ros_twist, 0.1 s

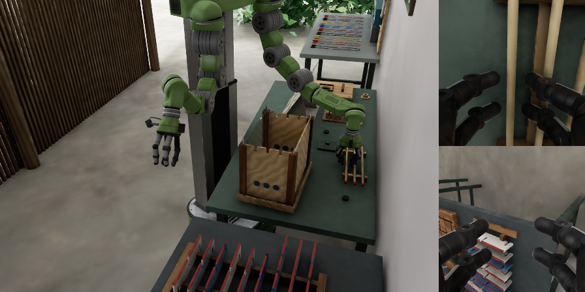R 330 -666 353, 27 -51 -82, -39 72 -57, 46, tips 18 -31 147, 18 31 147, -18 31 147, -18 -31 147. L 591 176 33, 0 0 -100, 89 46 0, 23, tips 18 20 147, 18 -20 147, -18 -19 146, -18 19 146. Base. Camera 1225 -1286 1085, -60 59 -54, 72 70 -4

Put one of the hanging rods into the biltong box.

right_twist: {linear: {x: 0.000, y: 0.000, z: 0.000}, angular: {x: 0.00, y: 0.00, z: 0.00}}
right_gripper: {position: 0.046}
right_thumb: {thumb_x: 0.000, thumb_y: 0.000, thumb_z: 0.000}
right_index: {index_x: 0.000, index_y: 0.000, index_z: 0.000}
right_middle: {middle_x: 0.000, middle_y: 0.000, middle_z: 0.000}
right_ring: {ring_x: 0.000, ring_y: 0.000, ring_z: 0.000}
left_twist: {linear: {x: 0.000, y: 0.000, z: 0.000}, angular: {x: 0.00, y: 0.00, z: 0.00}}
left_gripper: {position: 0.017}
left_thumb: {thumb_x: 0.000, thumb_y: -0.030, thumb_z: 0.000}
left_index: {index_x: 0.000, index_y: 0.024, index_z: 0.000}
left_middle: {middle_x: 0.000, middle_y: 0.026, middle_z: 0.000}
left_ring: {ring_x: 0.000, ring_y: -0.031, ring_z: -0.002}
cmd_vel: {linear: {x: 0.000, y: 0.000}, angular: {z: 0.00}}
